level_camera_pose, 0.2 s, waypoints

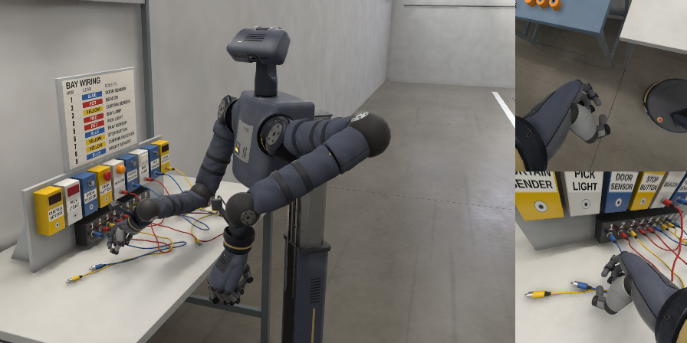R -471 752 1545, -41 88 -23, -46 2 89, 10, tips 17 29 106, 17 66 108, 6 44 74, -10 40 66, -21 39 60. L -33 594 1017, 38 84 38, 74 -53 42, 10, tips 17 -29 107, 17 -65 108, 7 -43 74, -10 -40 66, -21 -39 59. Base. Camera 803, 1 29 96, 100 -2 0
R382688636459588477454502589010t500500500i500500500m500500500r500500500l500500500 L492649504538584538574447542010t500500500i500500500m500500500r500500500l500500500 B500500500

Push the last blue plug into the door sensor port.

R382691635458588477452500588011 L492648504538584538574447542010t500501499m500499500
